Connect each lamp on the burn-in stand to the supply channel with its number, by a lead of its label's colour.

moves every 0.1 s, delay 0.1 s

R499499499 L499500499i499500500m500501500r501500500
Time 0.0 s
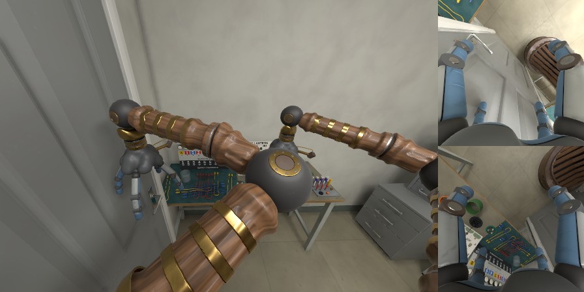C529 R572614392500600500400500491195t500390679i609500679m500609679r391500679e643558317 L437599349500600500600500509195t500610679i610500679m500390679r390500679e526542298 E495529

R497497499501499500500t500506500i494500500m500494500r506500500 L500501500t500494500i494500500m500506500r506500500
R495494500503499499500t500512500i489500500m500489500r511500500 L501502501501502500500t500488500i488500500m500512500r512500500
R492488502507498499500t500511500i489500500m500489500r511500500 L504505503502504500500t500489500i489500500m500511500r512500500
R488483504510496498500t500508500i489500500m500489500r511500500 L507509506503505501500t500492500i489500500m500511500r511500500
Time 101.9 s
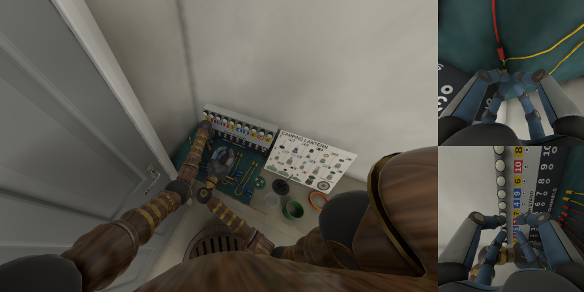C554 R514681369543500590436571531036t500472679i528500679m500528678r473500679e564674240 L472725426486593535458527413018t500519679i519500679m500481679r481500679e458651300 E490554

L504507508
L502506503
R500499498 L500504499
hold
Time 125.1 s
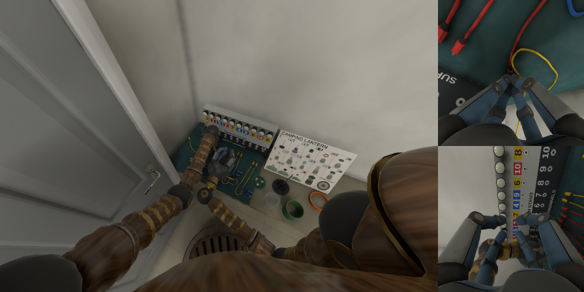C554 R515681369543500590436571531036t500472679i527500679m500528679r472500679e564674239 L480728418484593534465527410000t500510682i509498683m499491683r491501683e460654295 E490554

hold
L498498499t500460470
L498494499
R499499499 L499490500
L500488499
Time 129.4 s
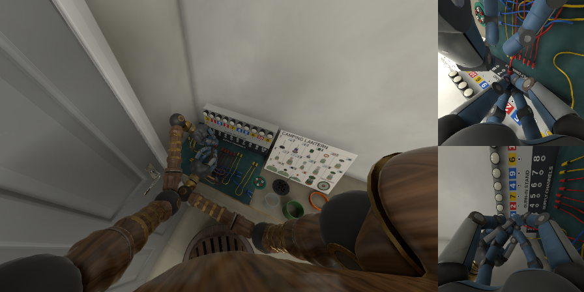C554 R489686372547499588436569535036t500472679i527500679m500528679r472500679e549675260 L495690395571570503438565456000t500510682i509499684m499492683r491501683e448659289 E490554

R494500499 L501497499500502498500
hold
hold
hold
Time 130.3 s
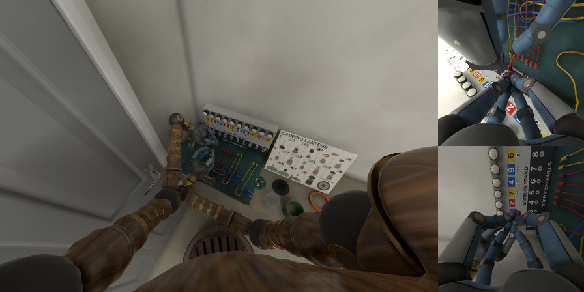C554 R486687372547500588435568534036t500472679i527500679m500528679r472500679e546674264 L495689395573569501438566457000t500510682i509499684m499492683r491501683e447658291 E490554

hold
R503500504499500501500
R506500510497501501500
R510502515496501502500
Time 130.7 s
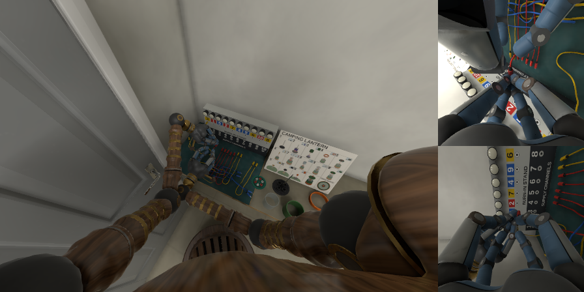C554 R487687374547501588435568534036t500472679i527500679m500528679r472500679e546674264 L495689395573569501438566457000t500510682i509499684m499492683r491501683e447658291 E490554

R511504518496501502500m500499500
R510507517497501501500t500505498i493500497m500492497r507500497
R509509514t500502500i498500500m500498500r502500500
R508509512500500501500t500502499i498500499m500497499r502500499
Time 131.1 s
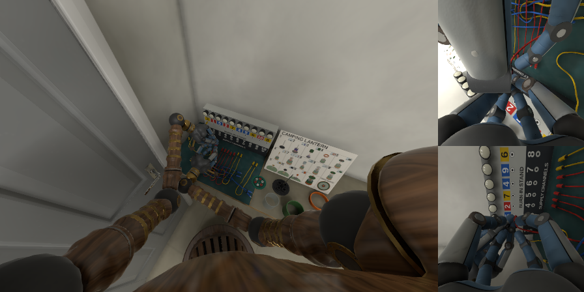C554 R491690382548506587434568531030t500475678i524500677m500524678r475500677e546674266 L495689395573569501438566457000t500510682i509499684m499492683r491501683e447658291 E490554

R507507511t500508496i489500494m500488494r512500494
R505504508t500500501i501500501m500501501r499500501
R503501505t500505498i492500497m500492496r507500497
Rt500511494i484500491m500484490r516500491
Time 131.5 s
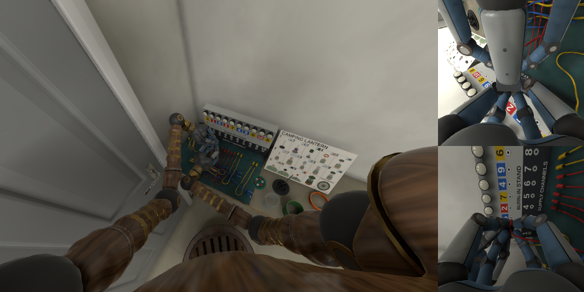C554 R494693386548507587434568532022t500478677i520500676m500519676r481500675e546674267 L495689395573569501438566457000t500510682i509499684m499492683r491501683e447658291 E490554

R501499500t500498501i503500502m500503502r495500503
Rt500501500i498500500m500498500r501500500
Rt500505498i492500496m500492496r508500496
Rt500515492i480500487m500479487r520500488
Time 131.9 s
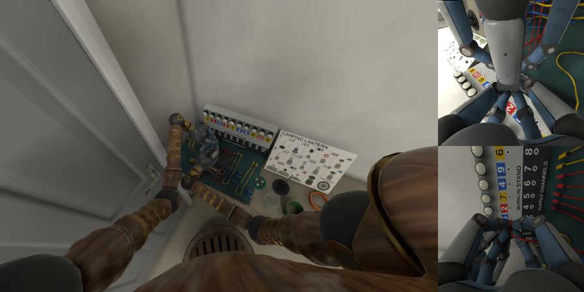C554 R494693387548507587434568531012t500482675i515500674m500514674r485500674e546674267 L495689395573569501438566457000t500510682i509499684m499492683r491501683e447658291 E490554

Rt500511494i485500490m500485490r515500491
Rt500508496i488500493m500488493
Ri487500493
Rt500508495i486500492m500487492r514501491
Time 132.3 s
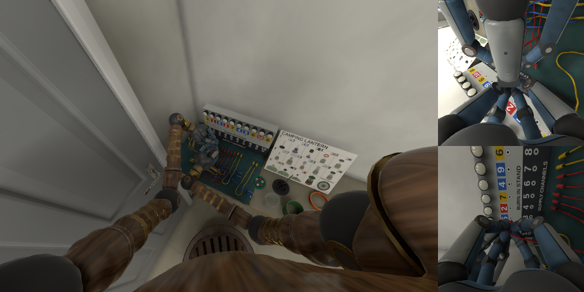C554 R494693386548507587434568531001t500488673i510500672m500509672r490499672e546674267 L495689395573569501438566457000t500510682i509499684m499492683r491501683e447658291 E490554

Rt500509495i485500491m500486491r515501491
Rt500510494m500485490r516500490
Ri484500490m500484490
Rt500511493i483500489m500483489r517500489
Rt500512493i482500488r518501488
Rm500483488
hold
Rm500482488 Lt500464473i449501459m501552459r552499459
Lt500482486i474501482m501527482r529499479
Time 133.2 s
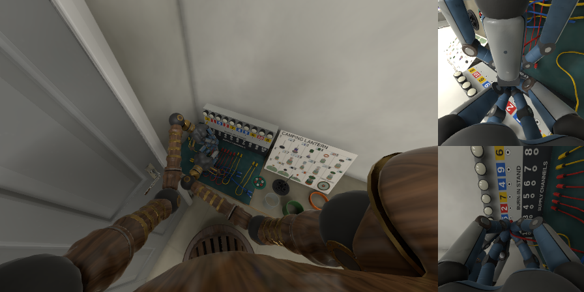C554 R494693386548507587434568531001t500488674i510500672m500508672r490500673e546674267 L495689395573569501438566457000t500510682i509499684m499492683r491501683e447658291 E490554

Lt500503495i500501492m501500494r500499493
Lt500514500i515502498m501488496r489499495
Lt500511498i509502496
Lt500507500i507501499m500491499
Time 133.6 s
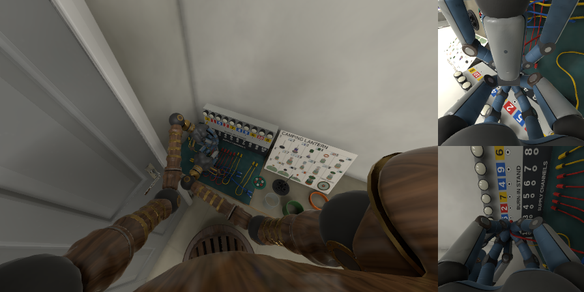C554 R494693386548507587434568531001t500488674i510500672m500508673r490499673e546674267 L495689395573569501438566457007t500515679i514499680m500488680r488501679e447658291 E490554

Lt500500499i505501500
Li505502501
hold
hold
L499498498i504503502
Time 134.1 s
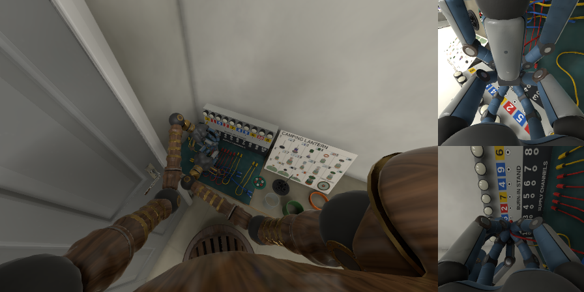C554 R494693386548507587434568531001t500488674i510500672m500508673r490500673e546674267 L495689395573569501438566457022t500521679i520499678m500480679r480500678e447658291 E490554

L496496498
L492492499
L488487500501500501500i502503501
L485483502503500504500i500501500
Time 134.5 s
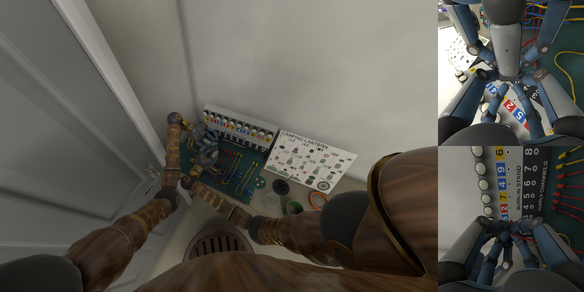C554 R494693386548507587434568531001t500488674i510500672m500508673r490500673e546674267 L492687395573569501438566457022t500521679i523501679m500479679r480500678e447658291 E490554

L485482503505500506500i498499500
L485481506508499509500t500499500i497499499
L486481507509498511500
R499499501 L486480508510498512500
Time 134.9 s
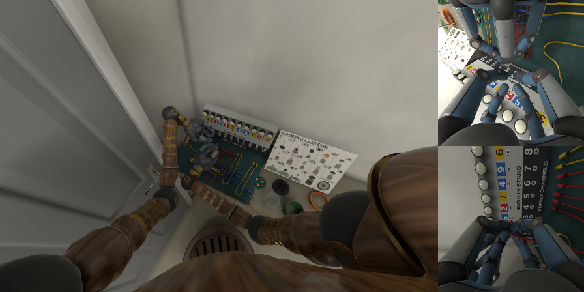C554 R494693387548507587434568531001t500488674i510500672m500508673r490500673e546674267 L485679398564576509431563463021t500520679i521501679m500479679r480500678e445658292 E490554

R497498506 L486481508511498513500i499499500
R493497512501499499500 L487481509511498513500
R489495519501499498500 L487482509510498513500
R485494526501498498500 L486482509510498513500t500499500i499500500m500501500r501500500
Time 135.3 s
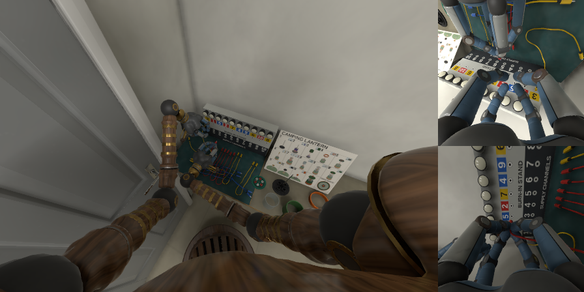C554 R492692391548505588434568532001t500488674i510500672m500508673r490500673e544673270 L478671402548584524421554470021t500520679i520500679m500479679r480500678e445658292 E490554

R481492532501498498500 L486481508511498513500
R480493534501498498500 L487482508511498513500
R482493534501497498500 L488483507510498512500
R487497532501497499500 L491486505508498509500
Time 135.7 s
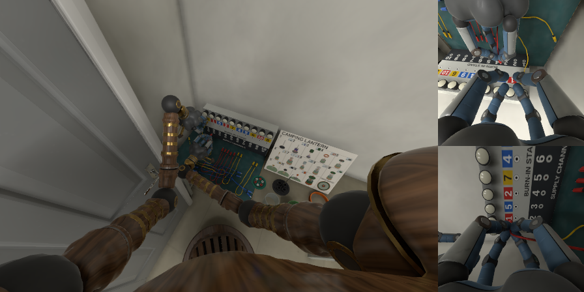C554 R483689405546502589436570532001t500488674i510500672m500508673r490500673e536669282 L471664407530587538413541475019t500519679i519500679m500480679r481500678e444658292 E490554

R493501531501498499500 L494490503505498507500
R499505528 L497494502503499504500
R505508525
R509510521
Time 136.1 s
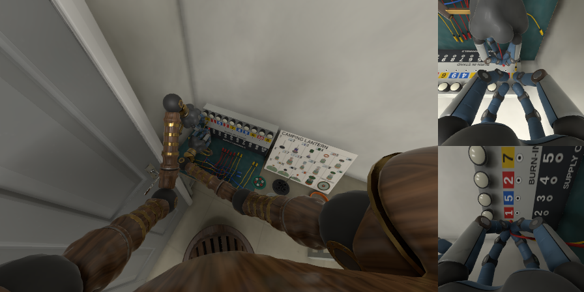C554 R481691419544499590437571532001t500488674i510500672m500508673r490500673e530664293 L468660409522587545410536476019t500519679i519500679m500480679r481500678e444658291 E490554

R510510518
R508507513
R506504508
R503502504
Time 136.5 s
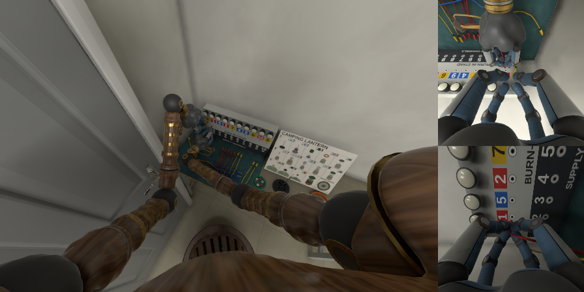C554 R484695426544500590437571531001t500488674i510500672m500508673r490500673e528662298 L468660409522587545410536476019t500519679i519500679m500480679r481500678e444658291 E490554

hold
hold
R501499499500499500500
hold
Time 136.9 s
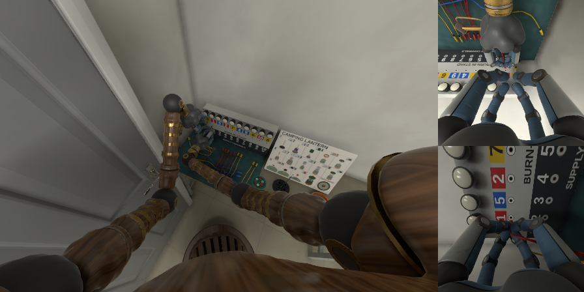C554 R485695427544500590436571531001t500488674i510500672m500508673r490500673e528661299 L468660409522587545410536476019t500519679i519500679m500480679r481500678e444658291 E490554

hold
hold
hold
hold
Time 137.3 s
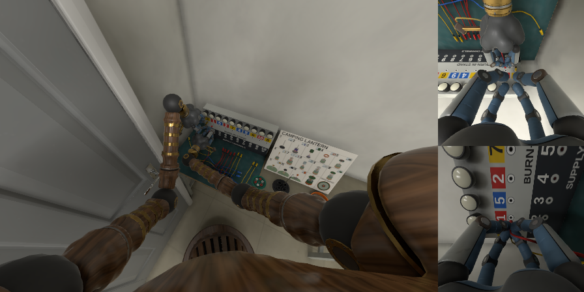C554 R485695427543500590436571531001t500488674i510500672m500508673r490500673e529662298 L468660409522587545410536476019t500519679i519500679m500480679r481500678e444658291 E490554

hold
R502499502
R504498505
R504498507
R504498508
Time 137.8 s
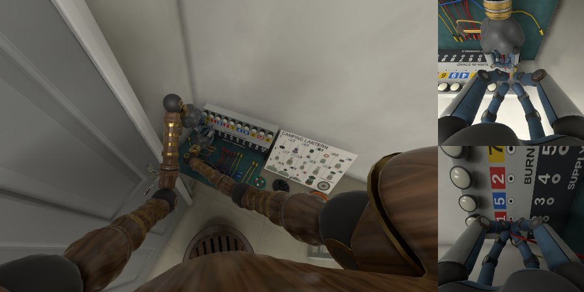C554 R486695429543500590436571531001t500488674i510500672m500508673r490500673e529661299 L468660409522587545410536476019t500519679i519500679m500480679r481500678e444658291 E490554

R504498507
R504499506
R505499506
R506498507
